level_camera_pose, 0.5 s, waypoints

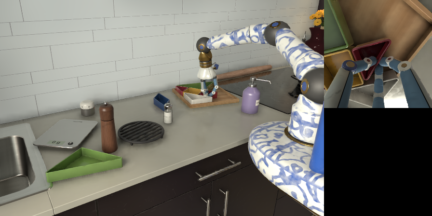R 231 464 1310, 14 99 7, 31 2 -95, 4, tips 0 -12 146, 8 6 145, -6 6 146. Base. Camera 500, 0 38 92, 100 1 0
R558616578514599507531502405004t500500500i500500500m500500500 B500500500

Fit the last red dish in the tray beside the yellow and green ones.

R558616578514599506531501405018t500494500i507502501m492503501
